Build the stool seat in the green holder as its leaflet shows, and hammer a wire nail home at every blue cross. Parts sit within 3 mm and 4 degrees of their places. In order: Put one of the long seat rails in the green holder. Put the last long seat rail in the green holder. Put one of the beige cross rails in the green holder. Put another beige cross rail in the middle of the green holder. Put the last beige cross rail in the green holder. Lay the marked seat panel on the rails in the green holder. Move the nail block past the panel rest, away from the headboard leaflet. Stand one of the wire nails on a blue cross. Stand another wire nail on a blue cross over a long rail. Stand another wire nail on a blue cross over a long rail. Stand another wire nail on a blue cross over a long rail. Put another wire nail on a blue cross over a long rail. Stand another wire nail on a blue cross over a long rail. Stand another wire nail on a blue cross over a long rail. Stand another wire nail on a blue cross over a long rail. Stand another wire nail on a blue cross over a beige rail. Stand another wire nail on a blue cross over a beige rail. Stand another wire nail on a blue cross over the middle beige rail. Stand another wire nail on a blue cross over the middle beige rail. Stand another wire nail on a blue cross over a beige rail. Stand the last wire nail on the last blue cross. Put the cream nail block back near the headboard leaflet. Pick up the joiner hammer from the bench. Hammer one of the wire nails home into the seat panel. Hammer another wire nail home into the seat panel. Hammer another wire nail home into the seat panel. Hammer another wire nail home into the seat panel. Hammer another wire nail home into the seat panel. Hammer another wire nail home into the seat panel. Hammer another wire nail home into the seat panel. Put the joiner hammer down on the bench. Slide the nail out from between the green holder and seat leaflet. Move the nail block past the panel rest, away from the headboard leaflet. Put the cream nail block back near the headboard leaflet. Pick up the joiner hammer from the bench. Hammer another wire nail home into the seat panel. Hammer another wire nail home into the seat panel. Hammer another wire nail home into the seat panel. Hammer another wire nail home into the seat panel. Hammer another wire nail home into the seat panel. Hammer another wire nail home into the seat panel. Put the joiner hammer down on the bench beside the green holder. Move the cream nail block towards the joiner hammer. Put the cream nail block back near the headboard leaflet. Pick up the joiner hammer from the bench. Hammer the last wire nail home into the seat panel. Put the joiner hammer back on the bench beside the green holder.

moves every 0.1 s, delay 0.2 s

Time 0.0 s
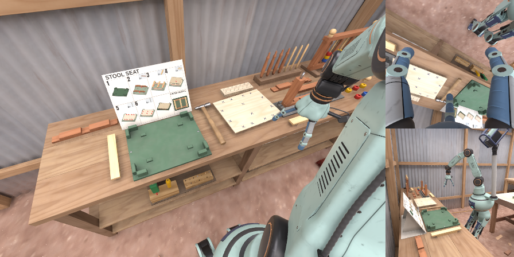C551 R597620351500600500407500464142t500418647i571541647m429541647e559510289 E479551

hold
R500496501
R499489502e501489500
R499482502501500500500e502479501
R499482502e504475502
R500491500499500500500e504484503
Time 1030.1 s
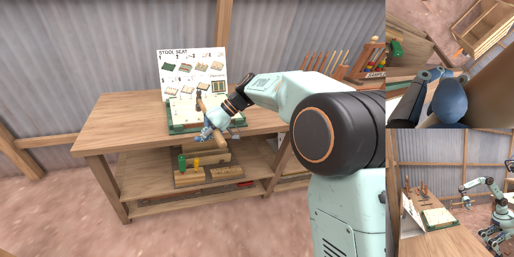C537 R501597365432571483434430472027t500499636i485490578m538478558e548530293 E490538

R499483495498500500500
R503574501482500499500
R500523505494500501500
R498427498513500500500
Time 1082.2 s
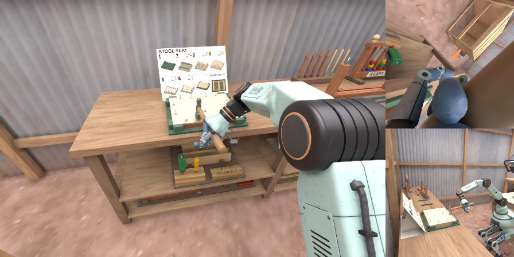C538 R501606365430568476436426479026t500499636i485490578m538478558e548535298 E490538

R500499500
hold
hold
R500501500
R500503500
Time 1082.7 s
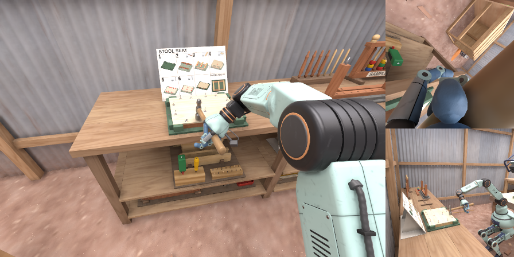C538 R501606365431568476435427479026t500499636i485490578m538478558e548536298 E490538

hold
hold
hold
R500500500500500500500
Rm442529462
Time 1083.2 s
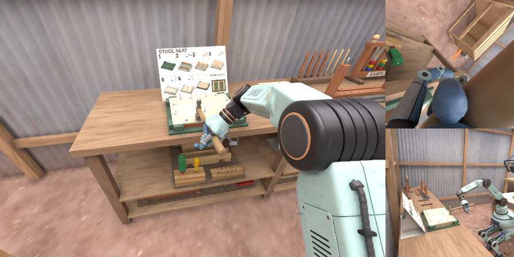C538 R501607365431568477436427478026t500499636i485490578m538478558e548535298 E490538

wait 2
R497453501510500500500i530524443
R494425502515500499500
R498500501501501498500
R502587503484501499500
R500525505496500501500
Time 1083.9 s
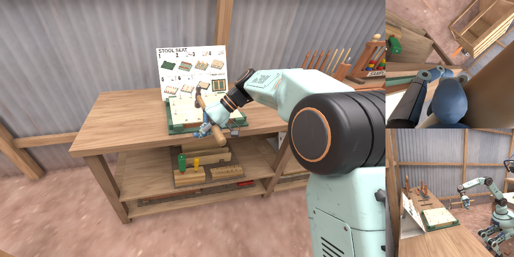C538 R499591366431570485435430470026t500499636i485490578m538478557e548529291 E490538

R499424498516500500500
R499483496501500500500
R502574501484500499500
R500524504494500500500
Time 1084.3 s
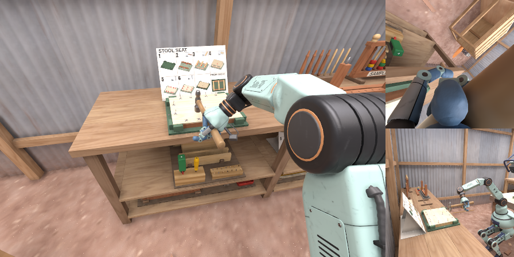C538 R499594366431571485435430471026t500499636i485489578m538478556e548529291 E490538

R498424498515500501500
R499481496500500500500
R503575502483500499500
R500524505494500500500m442528463
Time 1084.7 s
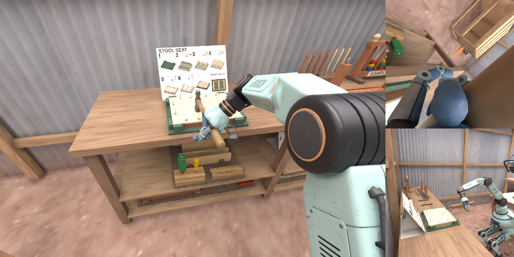C538 R499599366431570483435429473026t500499636i485489578m538478556e548529290 E490538

R499424498515500501500i530524443
R499481495501500501500
R503575501484500499500
R500524504494500500500
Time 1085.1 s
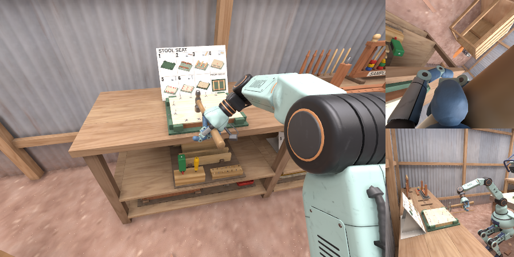C538 R499594367431571485435430470026t500499636i485489578m538478556e548529291 E490538

R498424498515500500500
R498481496500499500500
R502574502483500499500
R500522505495500501500
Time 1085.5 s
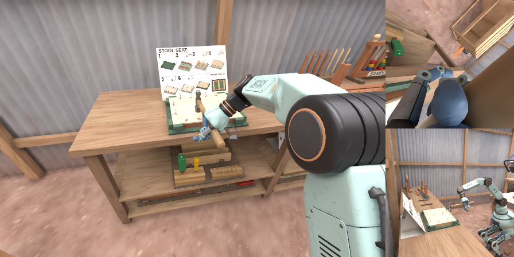C538 R499594366431571486435430471026t500499636i485489578m538478556e548529291 E490538

R499424498515500501500
R499482495500499500500
R503574501484500499500
R500522504495500500500
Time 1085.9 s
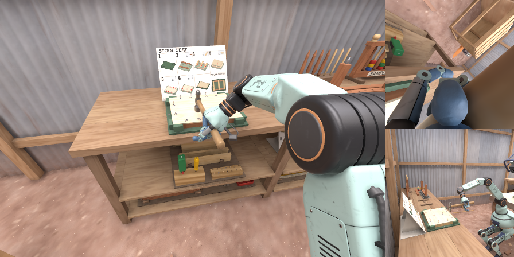C538 R499594367431570486435430470026t500499636i485489578m538478556e548529291 E490538

R499424498515500500500
R499481496500500500500
R503575502483500500500
R500522505495500501500
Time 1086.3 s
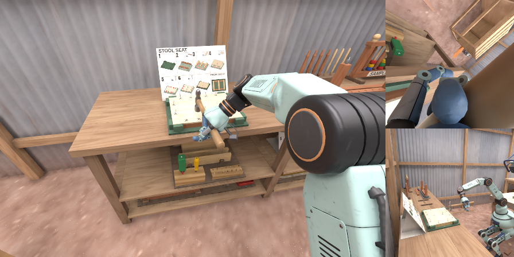C538 R499593366431571486435430470026t500499636i485490578m538478557e548529291 E490538

R498425498515500500500
R498481495500500500500
R503576502483500499500
R501540506491500500500
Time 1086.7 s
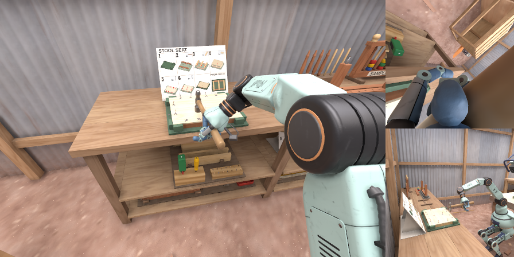C538 R499594366431571485435430470026t500499636i485489578m538478556e548529291 E490538

R499446501511500500500
R497452498
R500496502498500500500
R501523503494500500500
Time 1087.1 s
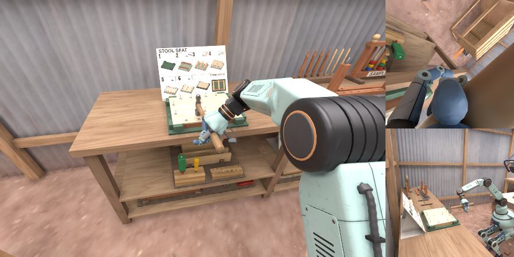C538 R499599367431571483435430473026t500499636i485490578m538478557e548532294 E490538

R501520501496500500500
R501513499498500500500
R501508500
R501505500501500500500
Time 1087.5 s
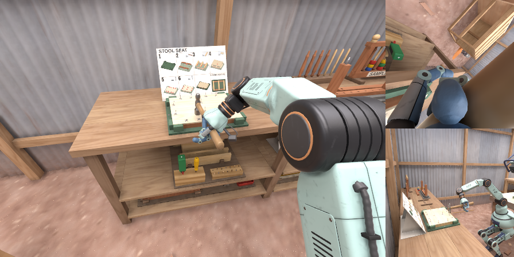C538 R499603367431569479435428477026t500499636i485490578m538478557e548535297 E490538

R501504499
hold
R500500500
hold
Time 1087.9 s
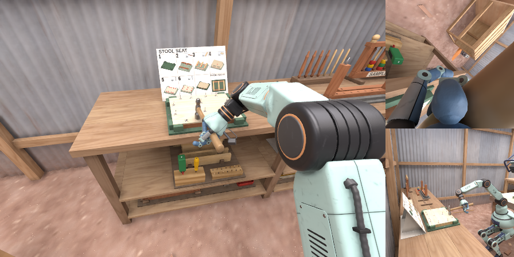C538 R500606367431568477435427479026t500499636i485490578m538478557e548537299 E490538

hold
hold
R500501500
R500503500i530525443
hold
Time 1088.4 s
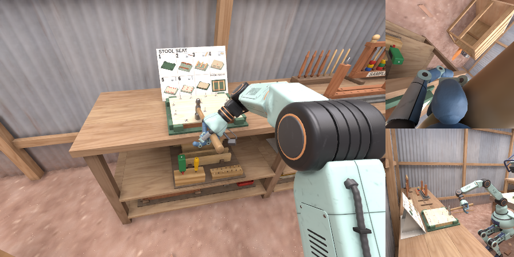C538 R500607367431569477435427479026t500499636i485490578m538478557e548537299 E490538

hold
hold
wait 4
R501491500
R499482500
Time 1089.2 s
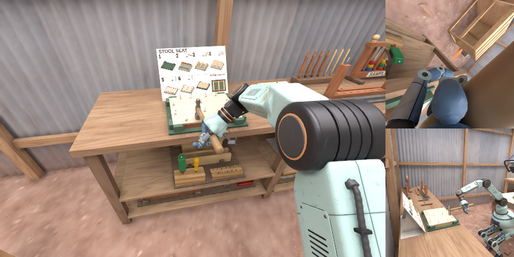C538 R499607367431569478435428478026t500499636i485490578m538478557e548536298 E490538

R494474499501498500500
R487471497502496500500
R479481495503495500500
R475495493503494501500
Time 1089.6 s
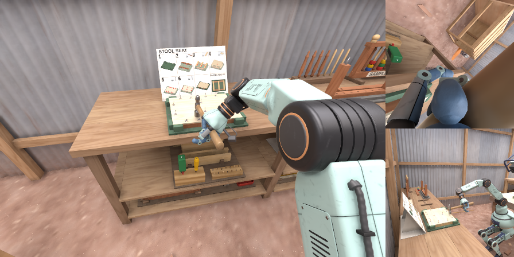C538 R498601367431569477435427478026t500499636i485490578m538478557e547535298 E490538

R482507495503495501500
R493513499
R499513500
R500510500
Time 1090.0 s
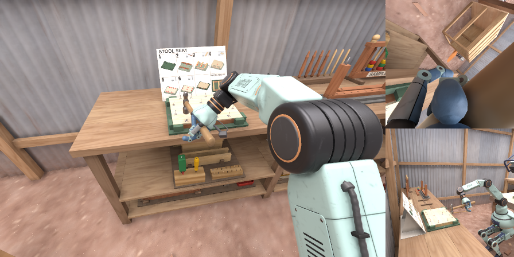C538 R490598364432568472438427472026t500499636i485490578m538478557e544536298 E490538

R500508500
R501507500
R501504500
hold
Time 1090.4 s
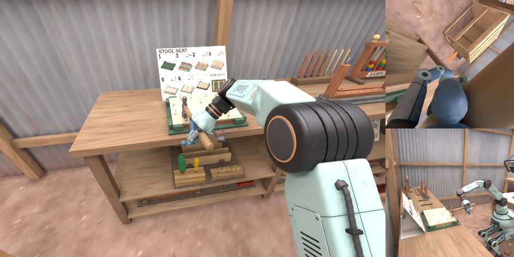C538 R489603364432568472438427472026t500499636i485490578m538478557e544537299 E490538

hold
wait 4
R500501501
R500503501
R500502500
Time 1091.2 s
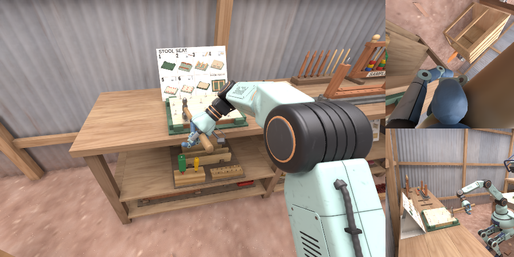C538 R489605364432568472438427472026t500499636i485490578m538478557e544537299 E490538

hold
hold
hold
hold
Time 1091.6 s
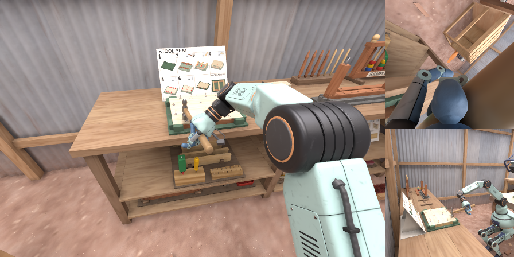C538 R489606364432568472438427472026t500499636i485489578m538478557e543538299 E490538

hold
hold
R501502500
R501504500
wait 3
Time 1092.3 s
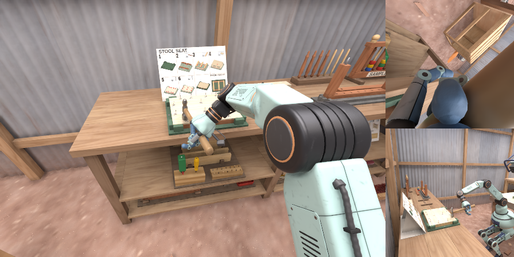C538 R489607364432568473438427471026t500499636i485490578m538478557e543538299 E490538

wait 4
R500451498509500501500
R499422496514500501500
R501497496501500499500
R501588502484501498500m441527463
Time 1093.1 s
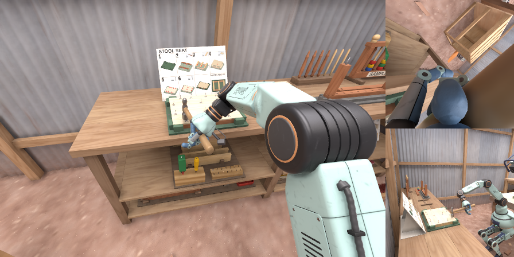C538 R489600363432569475438428468026t500499636i485489578m538478557e544534295 E490538

R499536505494500500500
R500423499516500502500
R499461495504500501500i529525442
R501572500484500498500
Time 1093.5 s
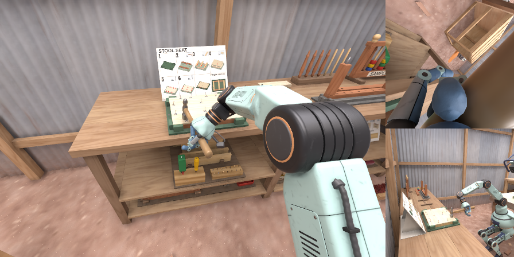C538 R489606363432569476438428469026t500499636i485489578m538478556e544535296 E490538

R500553505488499499500
R499437500512499501500
R499444494507500501500m441528463
R501550499488500498500
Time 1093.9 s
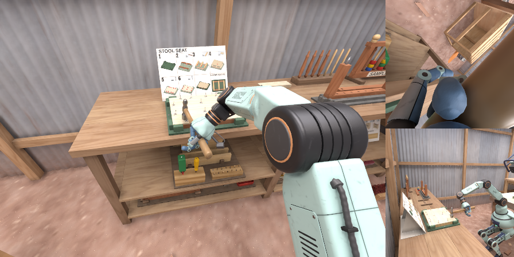C538 R489608363432569475438428470027t500499636i485489578m538478557e544536297 E490538

R501567505486500499500
R499459501508500502500i530524442
R500432493510500501500
R501524498494500499500
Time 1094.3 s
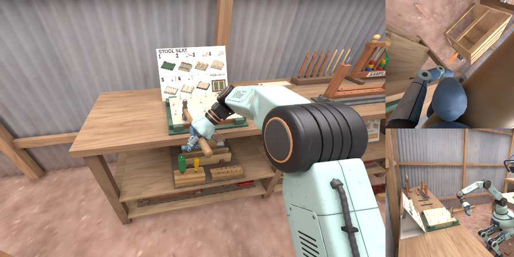C538 R489609364433568472437427472026t500499636i485490577m538478558e543537298 E490538

R501576504485500498500
R499487503503499500500
R501423494514500501500
R500501497497500500500
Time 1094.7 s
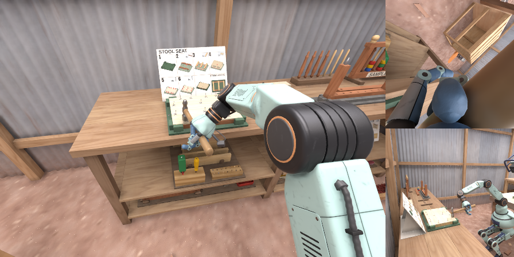C538 R489609364432568473438427472026t500499636i485490577m538478558e544538298 E490538

R501580503483500498500
R499512504498500500500
R501419496516500501500
R500481496500499500500i530524442
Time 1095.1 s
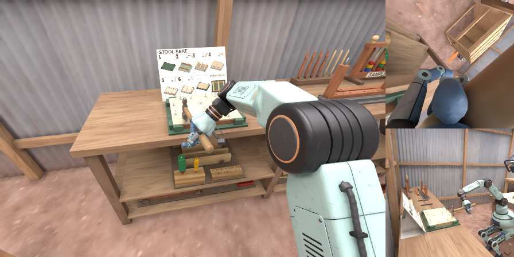C538 R489609364432568472438427473026t500499636i485490577m538478559e543538299 E490538

R501580502483500498500
R499533505493500500500
R500423498515500502500
R499461496504500501500m442529463
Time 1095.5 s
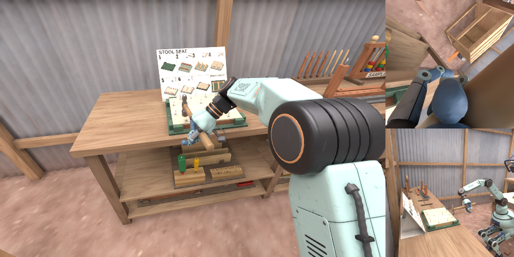C538 R489608364433568472437427472026t500499636i485490578m538478558e543538299 E490538

R501569500485500498500
R500554504488500499500
R500436500512499502500
R500443495507499501500
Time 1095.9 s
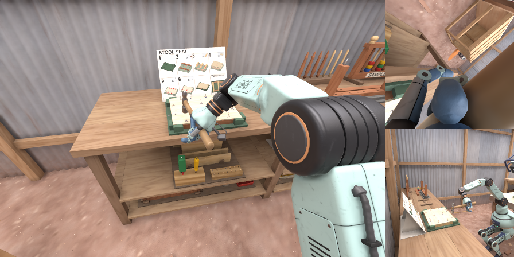C538 R489606364432569473437427472026t500499636i485490578m538478557e543537299 E490538

R501549499489500498500
R500568504
R499461501508500501500
R500431494511500501500
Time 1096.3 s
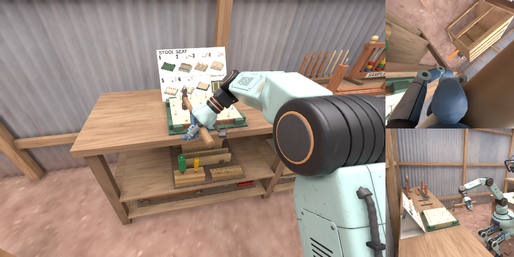C538 R489603364432569474438428470026t500499636i485490578m538478557e543536298 E490538

R501524498494500499500
R501576504485500498500m442528462
R499487503502500501500
R501423494514500501500
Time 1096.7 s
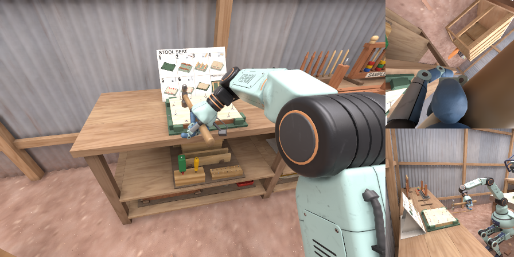C537 R489593364432570479438430465026t500499636i485490578m538478558e544534297 E490538

R501502497498500499500
R501580503484500498500
R499510504498500500500
R501419496516500501500
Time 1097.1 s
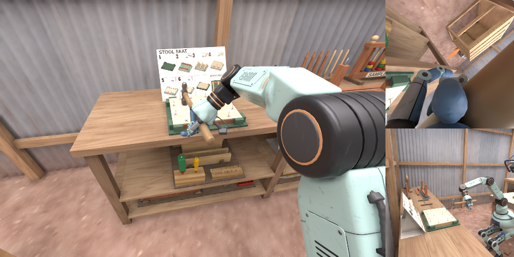C538 R489591364431570480438430464026t500499636i485490578m538478558e544533296 E490538

R499479496501500500500
R501578502483500498500
R500534505493500500500
R500421499516500502500
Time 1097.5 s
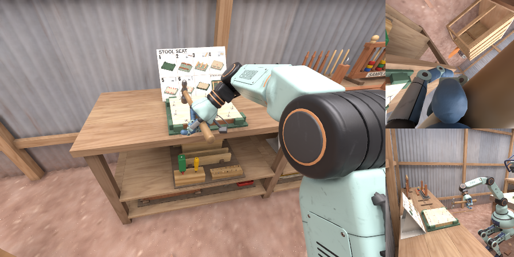C537 R489594364432570479438430466026t500499636i485490578m538478557e544532295 E490538

R499460495504499501500
R501570500484500498500
R500554505488500499500
R499436500513499502500
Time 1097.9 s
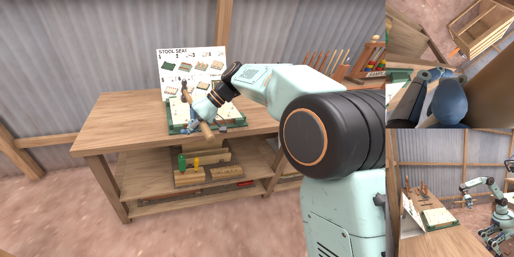C537 R489592364432570480438430464026t500499636i485490578m538478557e544531294 E490538

R499444494508499501500
R501551499489500498500
R501575506484500498500
R500482504503500501500
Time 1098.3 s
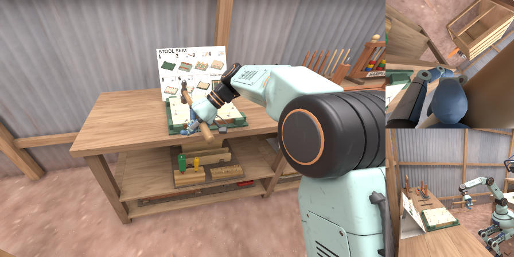C537 R489591364432570480439430464026t500499636i485490578m538478557e544530293 E490538

R500440496509500501500
R500473499503500500500
R500514503496500499500
R500523503495500500500
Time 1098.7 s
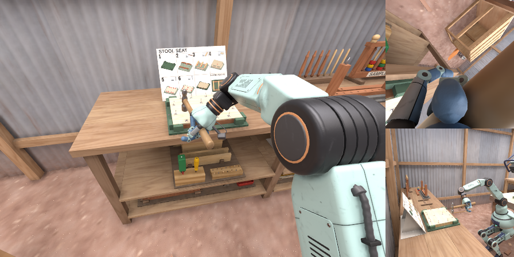C538 R489595364432570478438429466026t500499636i485490578m538478557e544532295 E490538

R500517500497500500500
R501511499
R501507500501500500500
R501504500501500500500
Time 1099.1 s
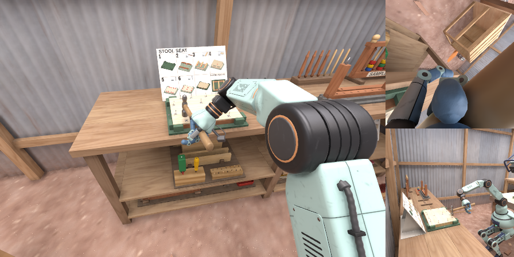C538 R489603364432568473438427472026t500499636i485490578m538478557e544537298 E490538

R500503500
hold
hold
hold
